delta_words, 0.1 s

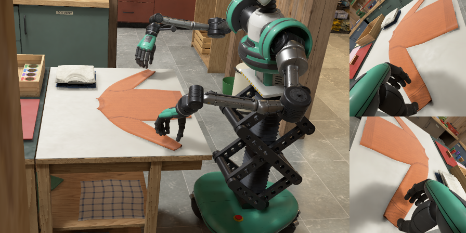R -61 805 2116, 1 100 0, -36 1 -93, 44, tips 15 17 124, 21 76 126, 4 76 125, -12 77 122, -28 78 109. L 61 805 1431, 0 100 1, 68 1 -73, 44, tips 15 -17 124, 21 -76 126, 4 -76 125, -12 -77 122, -28 -78 109. Base. Camera 855, 4 46 89, 100 -9 0

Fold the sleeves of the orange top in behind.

R right 1 down 1 tipaway 0 open 1t500500500i500500500m500500500r500500500l500500500 L down 1 open 1t500500500i500500500m500500500r500500500l500500500
